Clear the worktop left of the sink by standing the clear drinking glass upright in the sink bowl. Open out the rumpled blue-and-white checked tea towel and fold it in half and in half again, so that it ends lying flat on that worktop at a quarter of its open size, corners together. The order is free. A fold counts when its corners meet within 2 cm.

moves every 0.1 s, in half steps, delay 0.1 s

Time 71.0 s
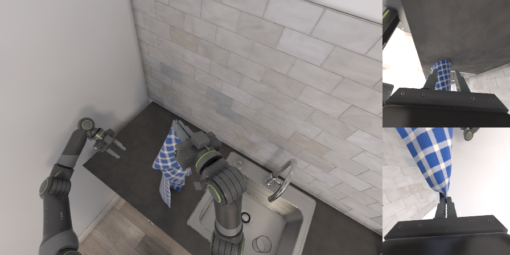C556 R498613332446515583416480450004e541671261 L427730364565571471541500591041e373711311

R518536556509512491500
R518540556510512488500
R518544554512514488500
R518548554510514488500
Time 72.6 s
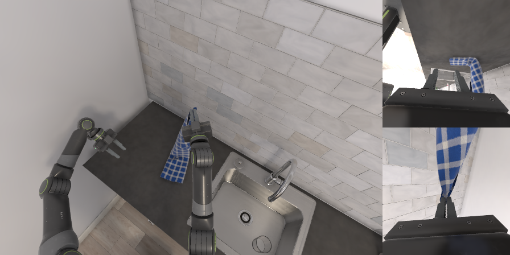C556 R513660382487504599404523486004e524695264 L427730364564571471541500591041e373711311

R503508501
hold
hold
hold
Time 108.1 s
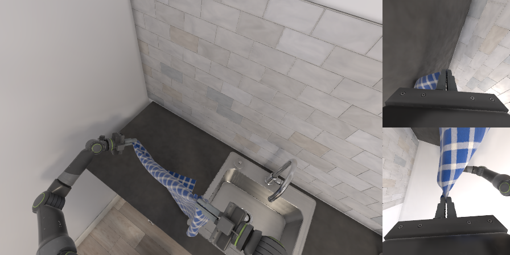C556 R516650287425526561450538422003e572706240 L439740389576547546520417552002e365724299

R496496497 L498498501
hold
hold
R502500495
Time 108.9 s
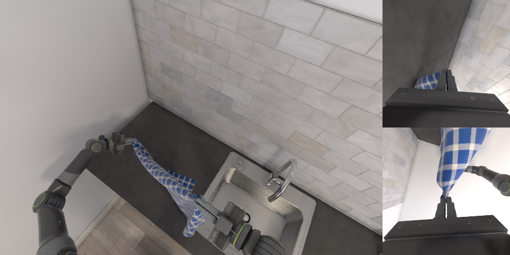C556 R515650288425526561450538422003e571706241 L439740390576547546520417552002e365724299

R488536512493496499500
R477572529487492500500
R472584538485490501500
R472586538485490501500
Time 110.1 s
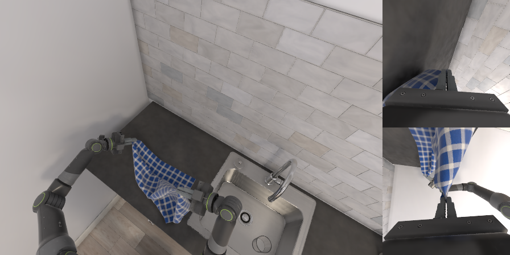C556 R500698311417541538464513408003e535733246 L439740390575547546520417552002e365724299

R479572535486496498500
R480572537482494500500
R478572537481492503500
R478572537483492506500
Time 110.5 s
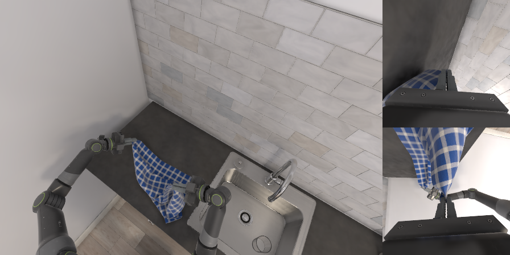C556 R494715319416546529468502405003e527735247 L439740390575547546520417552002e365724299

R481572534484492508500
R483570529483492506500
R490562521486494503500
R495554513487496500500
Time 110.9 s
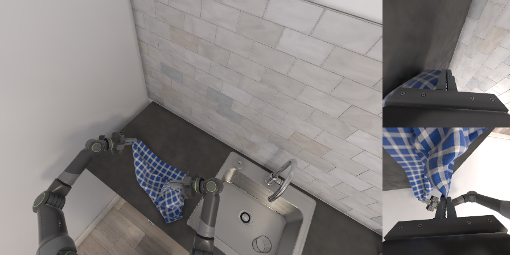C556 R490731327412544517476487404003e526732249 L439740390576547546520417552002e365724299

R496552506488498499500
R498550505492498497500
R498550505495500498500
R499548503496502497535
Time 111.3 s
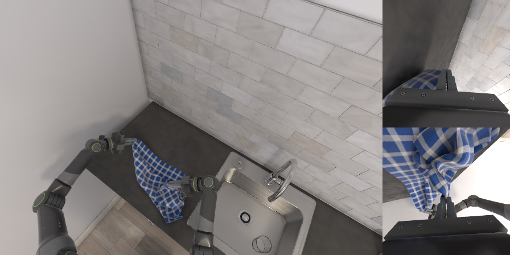C556 R489744330412546511478480405003e526728251 L439740390576547546520417552002e365724299

R499528498
R501506497
R500498496
hold
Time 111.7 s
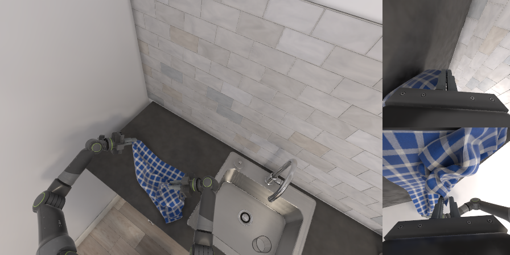C556 R489749331412547511477479405022e526728252 L439740390576547546520417552002e365724299

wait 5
R502496495
hold
hold
hold
R517472494
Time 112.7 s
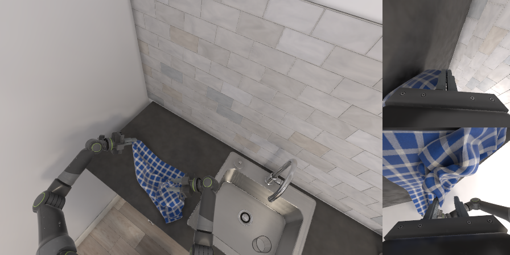C556 R489749331412547511477479405038e526728252 L439740390576547546520417552002e365724299

R536448491
R547444492
R548452494
R538468497498504487500
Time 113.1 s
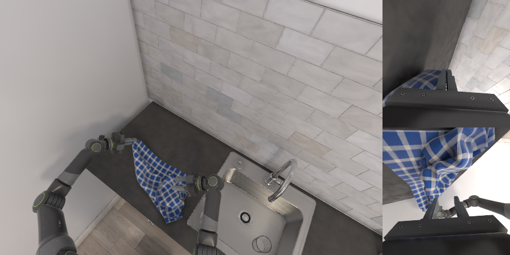C556 R496741330413547511476479405038e530726252 L439740390576547546520417552002e365724299

R529486499498508474500
R524494499498508470500
R525500501497508468500
R526504503497508468500
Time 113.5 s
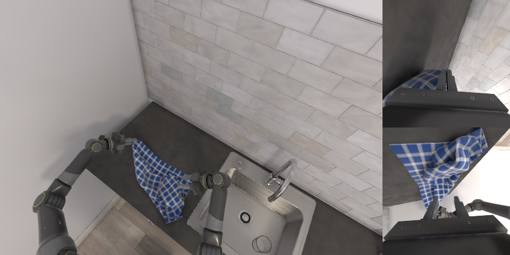C556 R503737331422560515469482407038e533723253 L439740390576547546520417552002e365724299

R527506505497508468500
R527508505499508467500
R526510503499510467500
R522512505497510468500
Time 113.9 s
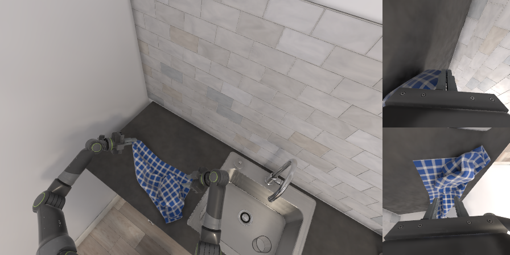C556 R509738333440578518459490409038e531721255 L439740390576547546520417552002e365724299

R521516505498508470500
R521524507500506478500
R523534511499504485500
R522544514
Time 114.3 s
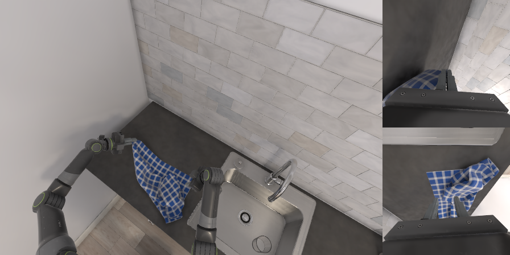C556 R514742335460589520452499412038e528720256 L439740390576547546520417552002e365724299

R516552514
R512554514
R509550513
R505530506
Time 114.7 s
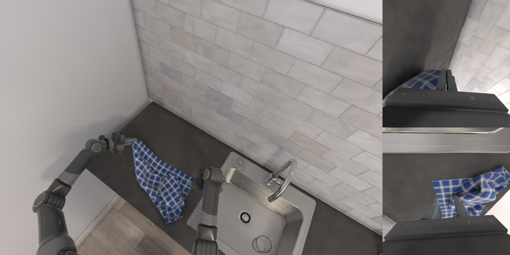C556 R518754339463591520452499412038e529718256 L439740390576547546520417552002e365724299

hold
hold
hold
R498518501507500510500
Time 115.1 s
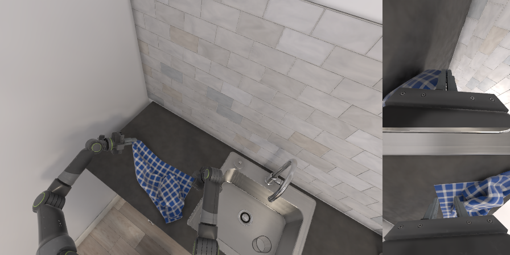C556 R519758341463591520452500412038e529717257 L439740390576547546520417552002e365724299

R495540507512500521500
R495546507511502522500
R495538503508502516500
R496532497506500508500
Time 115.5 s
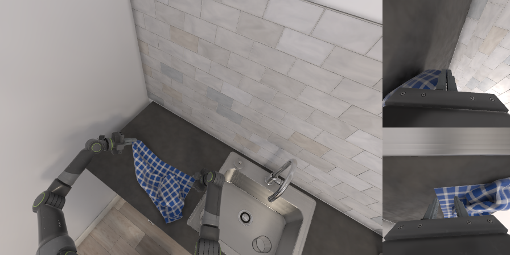C556 R518765343453584526451499413038e531718256 L439740390575547546520417552002e365724299

R497528495
R499514494
hold
hold
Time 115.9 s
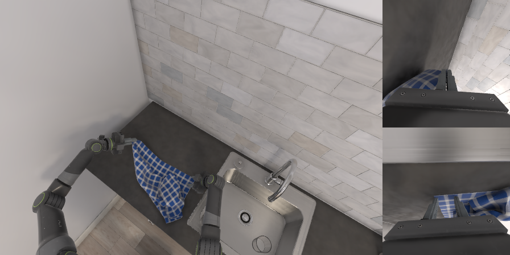C556 R517771344450582528452500412038e532717256 L439740390576547546520417552002e365724299

hold
hold
R500502491500500500490
R500502491500500500490
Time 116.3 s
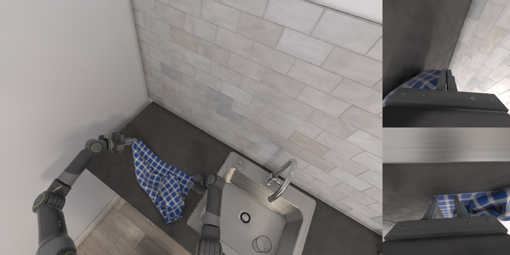C556 R517771344450582528452500412038e532717256 L439740390576547546520417552002e365724299

R500502491499500498490
hold
R500502491500500500490
R500502491498500501490
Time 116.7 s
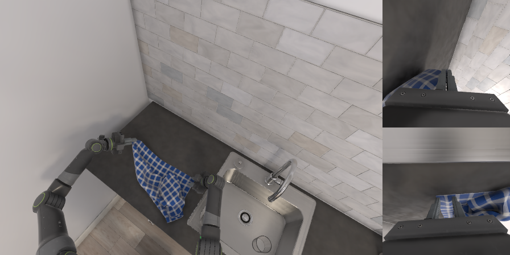C556 R517771344450582528452500412029e532718256 L439740390576547546520417552002e365724299

R500502491497500499490
R498502492499500498491
R498502492500500500492
R500502491500500500495
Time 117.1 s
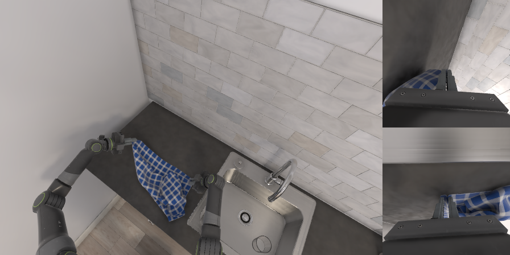C556 R517771344450582528452500412010e532717256 L439740390576547546520417552002e365724299

hold
hold
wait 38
R500494491
R500478491
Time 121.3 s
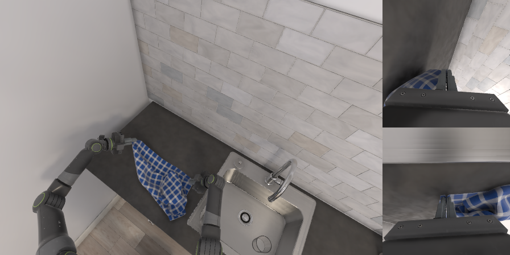C556 R517771344449582528452500412002e532717256 L439740390576547546520417552002e365724299

R498462492
R498456492
R498466492
R499482494
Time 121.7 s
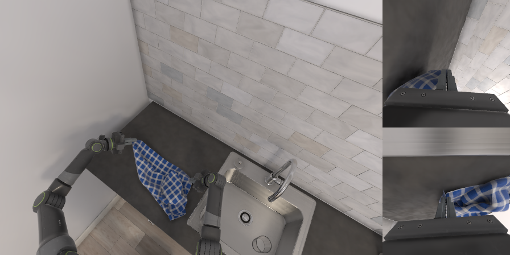C556 R517764344450582528452500412002e532719255 L439740390576547546520417552002e365724299

hold
hold
hold
hold
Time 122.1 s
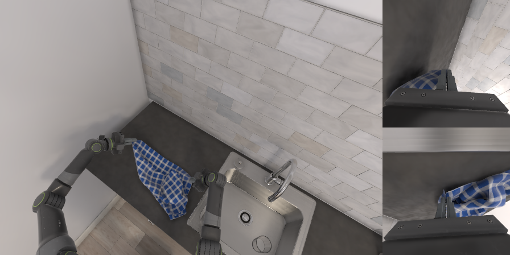C556 R517763344450582528452500412002e532719255 L439740390576547546520417552002e365724299

hold
R506456495509502505500 L503466501507502501500
R513416494517504507500 L507434505514504502500
R516404492518504509500 L509420505516504505500
R517404494518504509500 L509422505516504505500
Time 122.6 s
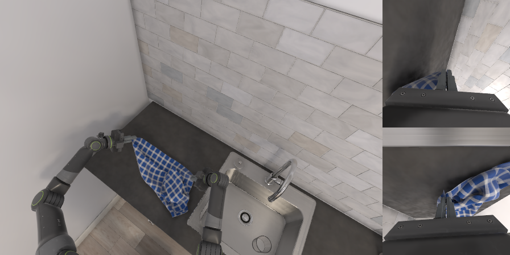C556 R519754344448579534450504413002e533723253 L439733391576545547522415547002e364721300

R516404497520504508500 L508424507517504503500
R514406497521502510500 L509426509517504503500
R514406497519502511500 L510424506517504503500
R517404498518504509500 L510422506517504503500
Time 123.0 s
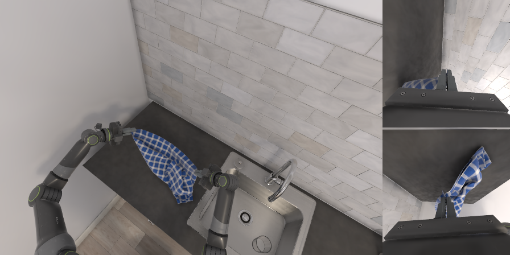C556 R522733343444569546447513416002e538723252 L441717393576542550526410536002e364714304

R517404498520504508500 L510418506517504503500
R517406498520504508500 L512418507517504503500
R518404500522508505500 L512416507517504503500
R517406503522510500500 L513414509519502502500
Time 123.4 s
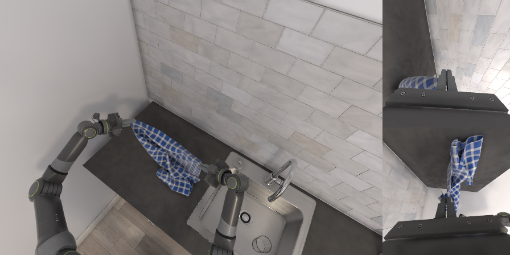C556 R526712344442558557444521420002e544719252 L444699396577537552529407523002e367707308

R517406503524510499500 L513412509521502503500
R515404504524512499500 L515412508521502503500
R517406503523512497500 L516410510521502503500
R518406505523512497500 L516408510521502503500
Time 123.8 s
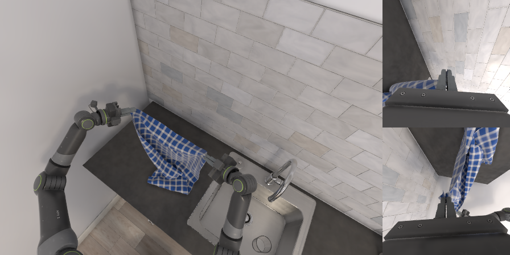C556 R530688345448545572437536432002e549712253 L447678399577530556532406507002e374700315

R518406505524512499500 L516408510521502501500
R518406505524510499500 L516408510521502501500
R518406505526510498500 L516408510521502503500
R517406503526512498500 L517408507521502503500
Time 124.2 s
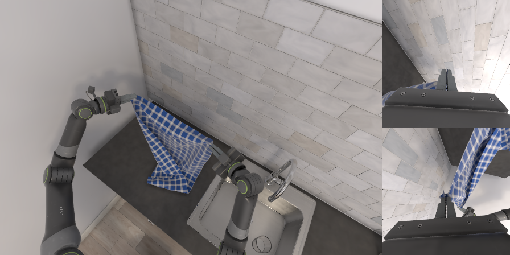C556 R534670347454534582433547443002e551706254 L450660402577524559534406493002e382695320

R517406503523512497500 L517408507521500503500
R515406504523512497500 L515410508521500503500
R513412505522512496500 L514414506521500501500
R513416503522514494500 L513418505520500499500
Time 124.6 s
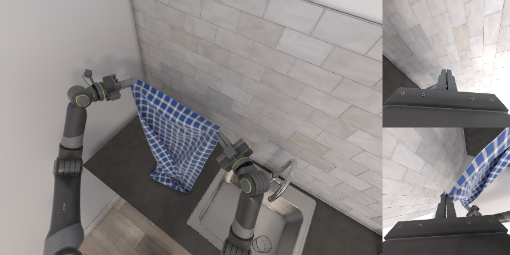C556 R537650349462519591429557459002e553698255 L454640405578516561536409478002e393686325

R513422503521516492500 L511422504520498499500
R512424501520516490500 L510424502520498499500
R510426502519516488500 L510424502520498499500
R510426502519518488500 L510424502520496499500
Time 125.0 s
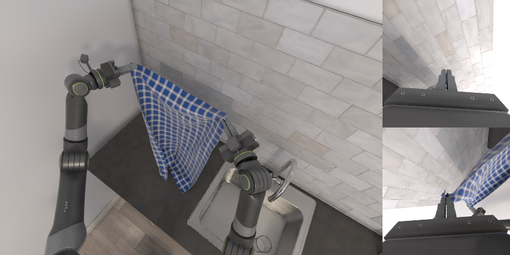C556 R540632351473506596430567476002e552689257 L456623407577507563536413465002e402676328

R510426502519518488500 L510426502520496499500
R509426500519516488500 L511426499520498499500
R509426500520516490500 L509424500520498499500
R509430500518516491500 L509428500520496499500
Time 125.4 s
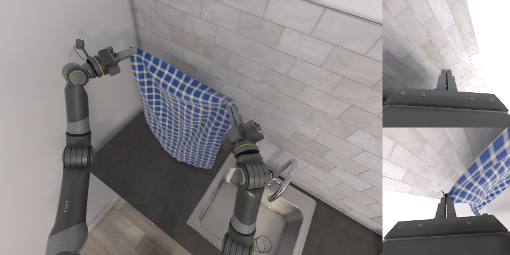C556 R542616352486494599434575495002e550680258 L458607408576497565537419454002e410666328

R505458497511510495500 L507456496
R503486496 L502486495504498500500
R501498497502500499500
hold
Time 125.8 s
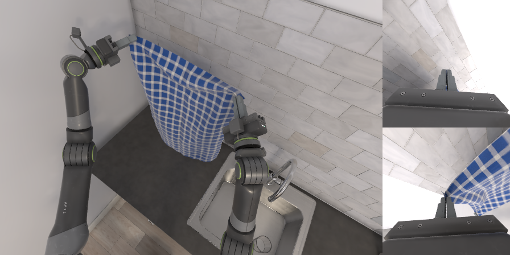C556 R543606353493487599437578506002e548675259 L460597409575492566538424447002e414659326

hold
hold
hold
R501498493 L503496492
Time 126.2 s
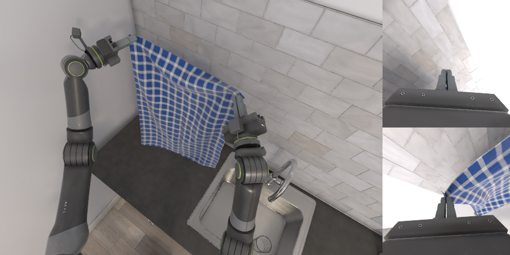C556 R543607353493486599438578506002e548675259 L459598409575491566538424447002e414659327

R501500493 L502498490
R501500493
hold
hold
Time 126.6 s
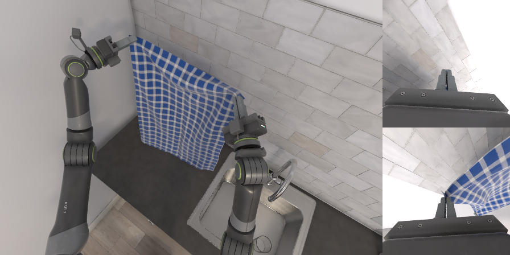C556 R543607353493486599438578506002e548676259 L460597409575491566538424447002e414659327

hold
hold
hold
hold
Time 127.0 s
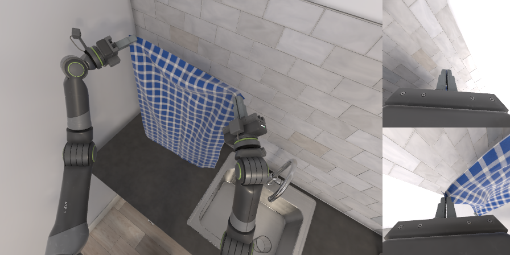C556 R543607353493486599438578506002e548676259 L460597409575491566538424447002e414659327

hold
hold
hold
hold
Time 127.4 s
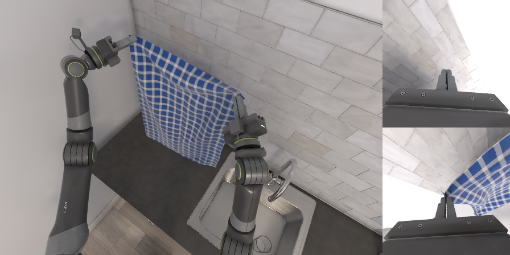C556 R543607353493486599438578506002e548676259 L460597409575491566538424447002e414659327

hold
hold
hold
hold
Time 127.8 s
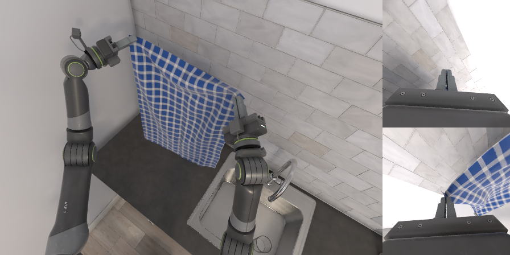C556 R543607353493486599438578506002e548676259 L460597409575491566538424447002e414659327

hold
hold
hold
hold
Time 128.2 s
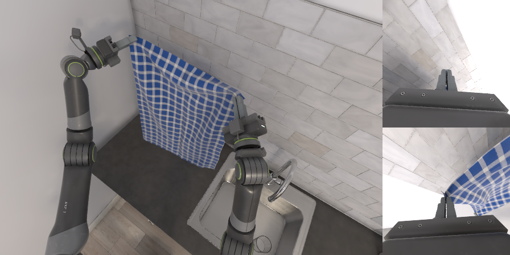C556 R543607353493486599438578506002e548676259 L460597409575491566538424447002e414659327

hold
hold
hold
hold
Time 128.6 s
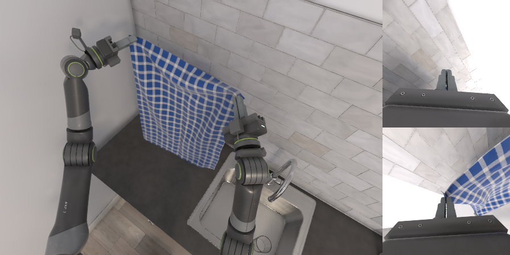C556 R543607353493486599438578506002e548676259 L460597409575491566538424447002e414659327

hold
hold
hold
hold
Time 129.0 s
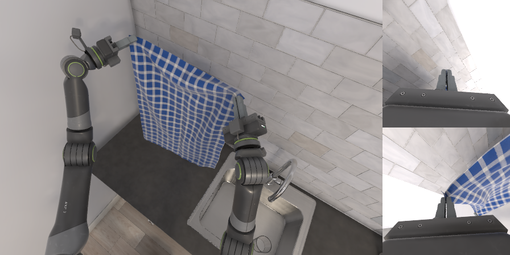C556 R543607353493486599438578506002e548676259 L460598409575491566538424447002e414659327

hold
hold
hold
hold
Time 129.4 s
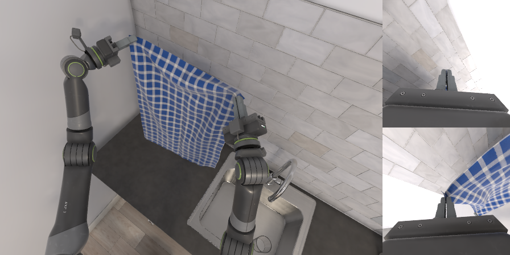C556 R543607353493486599438578506002e548676259 L460598409575491566538424447002e414659327

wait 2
R498524492494498501500 L499526494496500504500
R496552487488496504500 L497554490492502511500
R491562482487494504500 L493562486488502512500
R486558476485492505500 L487558478486502512500
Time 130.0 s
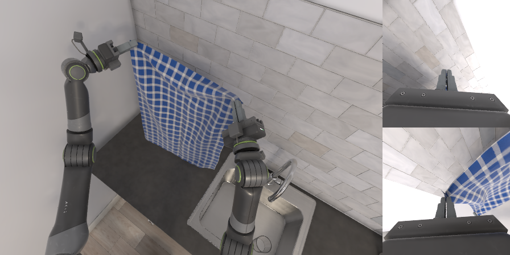C556 R543612352491491599437577502002e549680259 L459604408575496566540424450002e412663327

R474552457484490508500 L475552459478504509500
R464548440481488512500 L462548441470508506500
R457546432481486512500 L456546433465508506500
R457546430481484512500 L455546431464508504500
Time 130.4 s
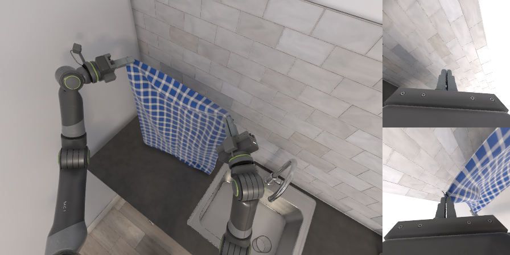C556 R538625344484503599432573487002e550689258 L454616401577512563544419462002e402670327

R458548434479484512500 L457546432464510504500
R459548435479484512500 L458548434464510504500
R459552435479484512500 L458552434470506508500
R458558434479486512500 L457556434475506512500
